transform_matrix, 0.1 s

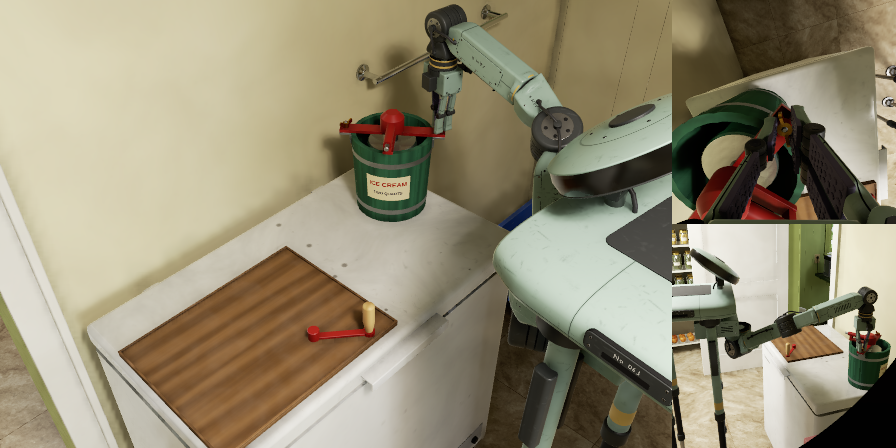R 772 -256 240, 0 0 -100, -99 13 0, 14. Base. Camera -250 749 1067, 65 -44 -62, -59 -81 -4
matrix: -0.130 -0.992 0.001 0.772 -0.992 0.130 -0.002 -0.256 0.001 -0.002 -1.000 0.240; gripper: 0.014
base: 0.000 0.000 0.000

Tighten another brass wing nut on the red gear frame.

matrix: -0.517 -0.856 0.010 0.774 -0.856 0.517 0.000 -0.255 -0.005 -0.009 -1.000 0.240; gripper: 0.000
